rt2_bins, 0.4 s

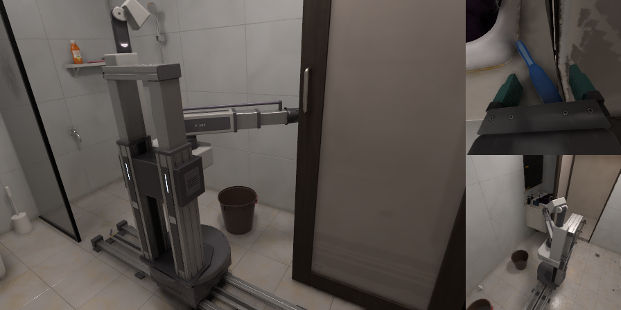R 422 -635 844, 0 -90 -43, -100 0 0, 84. Base. Camera -798 -859 1228, 77 52 -37, 54 -84 -5

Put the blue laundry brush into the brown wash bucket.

0 128 127 127 130 128 128 136 128 128 128
